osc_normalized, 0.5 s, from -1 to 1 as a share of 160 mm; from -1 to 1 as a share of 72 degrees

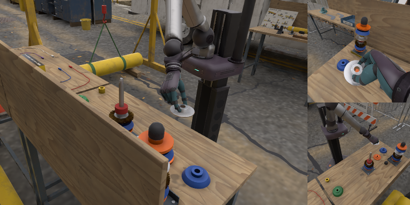R 477 357 214, -21 45 -87, 91 42 0, 23, tips 15 19 124, 15 68 125, 7 45 63, -10 43 56, -22 42 51. Base. Camera 1011 939 653, -50 -72 -48, -84 54 6

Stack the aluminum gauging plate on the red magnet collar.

[0.390, -0.478, 0.419, 0.000, 0.001, -0.163, 0.84, 0.000, 0.000, 0.000, 0.000, 0.000, 0.000, 0.000, 0.000, 0.000, 0.000, 0.000, 0.000, 0.000, 0.000, 0.000, 0.000, 0.000, 0.000]
